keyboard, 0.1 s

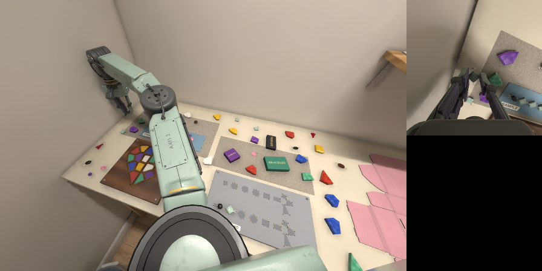R -385 452 574, 0 100 0, 100 0 6, 22. Base. Head -11 49. Camera 1292, 0 75 66, 100 0 0

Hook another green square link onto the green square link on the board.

> r1 x4
